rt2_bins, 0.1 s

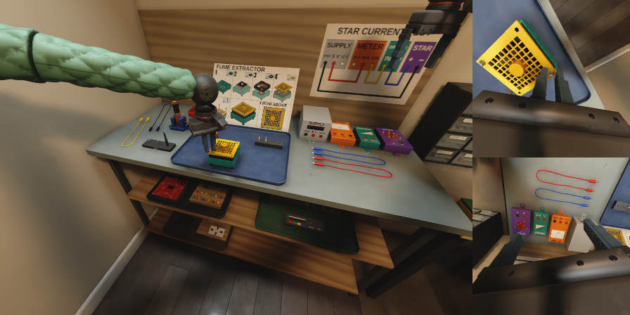R 672 -586 1146, 0 0 -100, 0 100 0, 110. L 687 26 881, 0 0 -100, -35 94 0, 15. Camera 147 -13 1260, 78 -8 -62, -11 -99 0

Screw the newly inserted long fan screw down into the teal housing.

0 128 128 128 128 128 128 0 128 128 128 129 128 170 221
